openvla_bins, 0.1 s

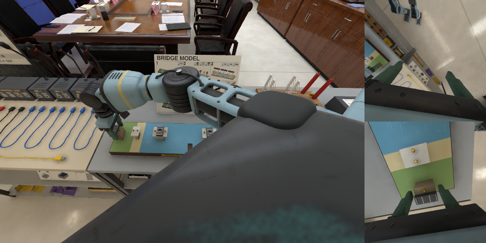R -290 40 635, 0 63 78, -3 78 -63, 65. L -420 156 144, 0 63 78, -79 48 -39, 110. Base. Head -38 51. Camera 1391, 0 -63 -78

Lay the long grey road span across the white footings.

128 125 124 128 128 128 150 128 128 128 128 128 128 255 128 128 128 128 128
